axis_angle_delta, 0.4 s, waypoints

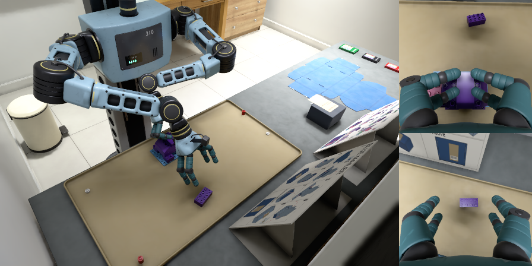R 609 -104 135, 51 14 -85, 26 -97 -1, 91, tips 19 -53 131, 19 54 131, -19 54 131, -19 -54 131. L 412 -72 90, 65 0 -76, 1 -100 0, 14, tips 19 15 109, 19 -15 109, -19 -18 110, -19 18 111. Base. Camera 987 -468 805, -53 48 -70, 64 77 4

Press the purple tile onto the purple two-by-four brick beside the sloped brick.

right position: 3.5 -0.1 -5.5; rotation: 0.30 -0.95 -0.01 6.6; gripper: 6.9; thumb: 0.0 1.3 0.0; index: 0.0 -1.7 0.0; middle: 0.0 -1.6 0.0; ring: 0.0 1.7 0.0
left position: 0.0 0.0 -0.9; rotation: 0.10 0.67 -0.74 0.2; gripper: 1.4; thumb: 0.0 0.0 0.0; index: 0.0 0.0 0.0; middle: 0.0 2.5 -2.4; ring: 0.0 -2.5 -2.4
base: 0.0 0.0 0.0
